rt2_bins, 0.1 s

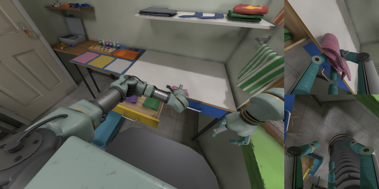R 393 -266 860, 0 0 -100, -100 0 0, 72, tips 0 -44 146, 38 22 147, -38 22 147. L 644 -40 808, 86 -1 -50, 50 -1 86, 15, tips 0 28 144, 6 4 147, -11 2 147. Base. Head 22 48. Camera 99 27 1321, 62 25 -75, 37 -93 0

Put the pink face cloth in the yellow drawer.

0 128 128 128 128 128 128 126 128 128 128 128 128 128 128 128 128 124 131 132 128 128 128 205 128 128 128 128 128 128 128 128 128 128 128 128 128 128
